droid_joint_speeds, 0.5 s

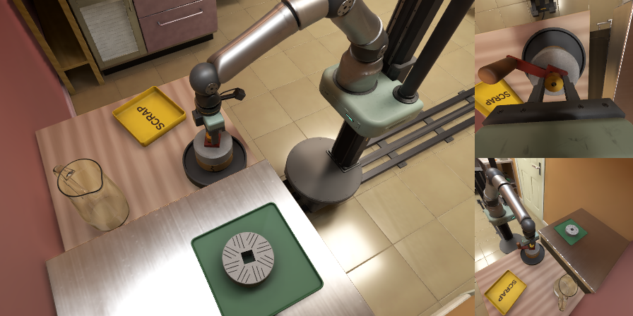R joints -12 39 -12 75 8 66 4, 651 45 161, 0 0 -100, 9 100 0, 36. Torso joints 526. Base. Camera 858 595 944, -25 -48 -84, -88 48 0

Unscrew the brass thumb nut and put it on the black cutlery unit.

[0.30, -0.02, 0.48, 0.00, -0.31, -0.01, -1.90, 1.00, 0.000, 0.000, 0.000, 0.000]
